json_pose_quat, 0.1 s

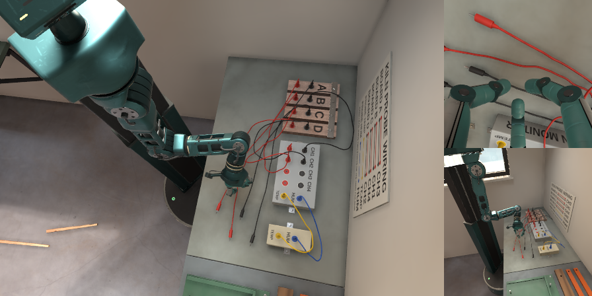R 291 73 86, 10 -8 -99, -28 95 -10, 23, tips 0 -20 152, 17 10 153, -17 10 153. Base. Camera 550 -42 1247, -33 15 -93, 70 70 -14
{"arm": {"position": [0.291, 0.073, 0.086], "rotation": [0.045, -0.143, 0.988, -0.046], "gripper": 0.023, "thumb": [0.000, -0.020, 0.152], "index": [0.017, 0.010, 0.153], "middle": [-0.017, 0.010, 0.153]}, "base": [0.000, 0.000, 0.000]}

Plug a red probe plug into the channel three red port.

{"arm": {"position": [0.272, 0.019, 0.072], "rotation": [0.057, -0.202, 0.964, -0.165]}}
